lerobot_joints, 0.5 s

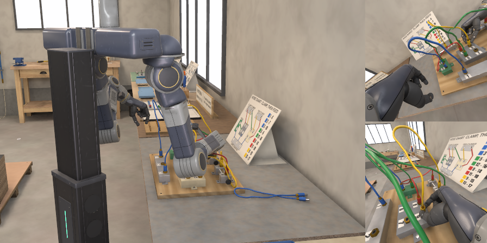R joints 26 17 -54 73 61 -39 -5, 488 59 931, -14 68 -72, 95 31 11, 1, tips 19 36 124, 16 58 125, 7 45 63, -10 43 55, -23 42 50. L joints 27 20 22 100 36 -101 -61, 438 370 1042, 12 -6 -99, -90 42 -14, 14, tips 15 -26 124, 15 -67 125, 6 -43 74, -10 -40 66, -22 -39 59. Torso joints 741. Base. Camera -725 -1135 1524, 67 70 -25, 72 -69 -1
{"right_j1.pos": 26.0, "right_j2.pos": 17.2, "right_j3.pos": -54.1, "right_j4.pos": 73.3, "right_j5.pos": 60.9, "right_j6.pos": -38.9, "right_j7.pos": -5.1, "right_grip.pos": 1, "right_thumb_x.pos": 18.9, "right_thumb_y.pos": 35.9, "right_thumb_z.pos": 123.7, "right_index_x.pos": 15.8, "right_index_y.pos": 58.5, "right_index_z.pos": 125.3, "right_middle_x.pos": 6.6, "right_middle_y.pos": 45.0, "right_middle_z.pos": 62.7, "right_ring_x.pos": -10.3, "right_ring_y.pos": 43.2, "right_ring_z.pos": 55.4, "right_little_x.pos": -22.5, "right_little_y.pos": 41.7, "right_little_z.pos": 50.3, "left_j1.pos": 26.7, "left_j2.pos": 19.9, "left_j3.pos": 22.0, "left_j4.pos": 99.8, "left_j5.pos": 36.0, "left_j6.pos": -100.8, "left_j7.pos": -60.9, "left_grip.pos": 15, "left_thumb_x.pos": 15.2, "left_thumb_y.pos": -26.3, "left_thumb_z.pos": 124.3, "left_index_x.pos": 14.9, "left_index_y.pos": -67.4, "left_index_z.pos": 125.2, "left_middle_x.pos": 5.9, "left_middle_y.pos": -43.4, "left_middle_z.pos": 74.2, "left_ring_x.pos": -9.7, "left_ring_y.pos": -39.8, "left_ring_z.pos": 65.7, "left_little_x.pos": -21.6, "left_little_y.pos": -39.0, "left_little_z.pos": 59.3, "t1.pos": 741.3, "forward.pos": 0.0, "left.pos": 0.0, "turn_left.pos": 0.0}

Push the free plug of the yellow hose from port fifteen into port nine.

{"right_j1.pos": 20.1, "right_j2.pos": 19.6, "right_j3.pos": -55.5, "right_j4.pos": 80.7, "right_j5.pos": 32.1, "right_j6.pos": -45.7, "right_j7.pos": 17.2, "right_grip.pos": 6, "right_thumb_x.pos": 19.5, "right_thumb_y.pos": 33.4, "right_thumb_z.pos": 123.9, "right_index_x.pos": 15.5, "right_index_y.pos": 62.6, "right_index_z.pos": 125.8, "right_middle_x.pos": 6.5, "right_middle_y.pos": 45.0, "right_middle_z.pos": 62.5, "right_ring_x.pos": -10.7, "right_ring_y.pos": 42.7, "right_ring_z.pos": 56.0, "right_little_x.pos": -21.5, "right_little_y.pos": 42.1, "right_little_z.pos": 50.7, "left_j1.pos": 26.8, "left_j2.pos": 19.9, "left_j3.pos": 22.1, "left_j4.pos": 99.9, "left_j5.pos": 36.1, "left_j6.pos": -101.0, "left_j7.pos": -60.9, "left_grip.pos": 14, "left_thumb_x.pos": 15.4, "left_thumb_y.pos": -26.1, "left_thumb_z.pos": 124.3, "left_index_x.pos": 15.2, "left_index_y.pos": -67.8, "left_index_z.pos": 125.1, "left_middle_x.pos": 5.7, "left_middle_y.pos": -43.5, "left_middle_z.pos": 74.4, "left_ring_x.pos": -9.8, "left_ring_y.pos": -40.0, "left_ring_z.pos": 65.2, "left_little_x.pos": -21.5, "left_little_y.pos": -38.9, "left_little_z.pos": 59.3, "t1.pos": 741.1, "forward.pos": 0.0, "left.pos": 0.0, "turn_left.pos": 0.0}
